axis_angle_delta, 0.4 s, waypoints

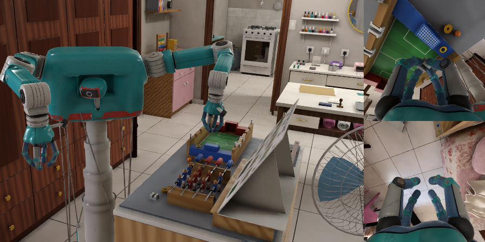R 633 -220 165, -1 0 -100, 98 -21 -1, 27, tips 0 -20 123, 21 0 123, 0 20 123, -21 0 123. L 383 435 133, -9 -2 -100, 72 -69 -5, 15, tips 0 14 123, 14 0 123, 0 -14 123, -14 0 123. Base. Camera 1730 -147 675, -89 30 -33, 30 95 4

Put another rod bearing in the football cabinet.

right position: 0.0 0.0 0.0; gripper: 2.7; thumb: 0.0 0.0 0.0; index: 0.0 0.0 0.0; middle: 0.0 0.1 0.0; ring: 0.0 0.0 0.0
left position: -3.4 14.5 -0.2; rotation: -0.21 0.33 -0.92 10.0; gripper: 0.0; thumb: 0.0 -0.5 -0.2; index: -0.7 0.0 -0.3; middle: 0.0 0.7 -0.3; ring: 0.6 0.0 -0.3
base: 0.0 0.0 0.0
